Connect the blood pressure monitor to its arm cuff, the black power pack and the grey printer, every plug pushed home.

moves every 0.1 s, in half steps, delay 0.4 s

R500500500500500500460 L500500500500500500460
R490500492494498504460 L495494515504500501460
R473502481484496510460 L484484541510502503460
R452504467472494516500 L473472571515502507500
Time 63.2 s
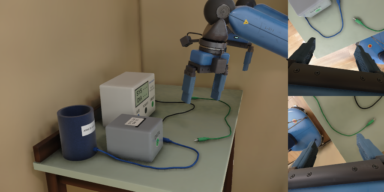C518 R586562528484599499425489566094e671531529 L536562432484599504586511550094e621529429

R435506455460492525460 L464464596520502509460
R417508444450490530469 L460458609525504508460
R407506436445486534500 L461456613527504509460
R410500439446488535500 L459456613528502511460
R423498447452490531500 L459456613528502511470
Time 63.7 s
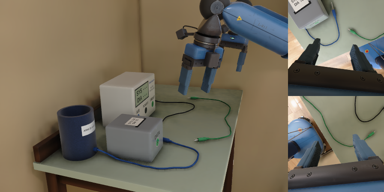C518 R578563523476595483424492564070e669531530 L532558444481597513586510550065e619528431

R442498460461492523500 L459454613526504511500
R458498474474496517500 L459454613526504511500
R475498486484498511500 L459454613528504511500
L461452613528502511500
L460452611526502511500
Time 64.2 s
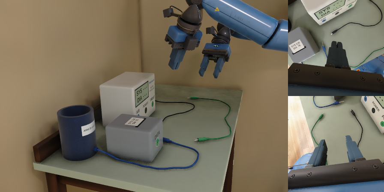C518 R556564507457567439418500557046e661529532 L520546475473589537586506550000e610524437

L460452611526504511500
R500498500 L460454609526504511500
L462456603526502511500
L468462586522502509500
L478470562515502507500
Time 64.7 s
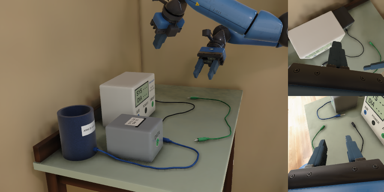C518 R552564504454557432417500556046e658527533 L509533506466574558588503548000e600518446

L486482535509500505500
L494492513
L500498500502500501500
hold
hold
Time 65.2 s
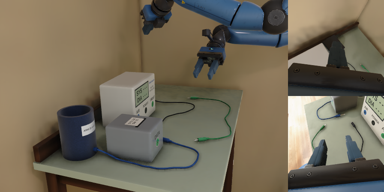C518 R551564504454557432417500556046e658527533 L500523529463560571589500546000e592510455

hold
hold
L500500500 B504503500
B510507501
B516511501
B521515502
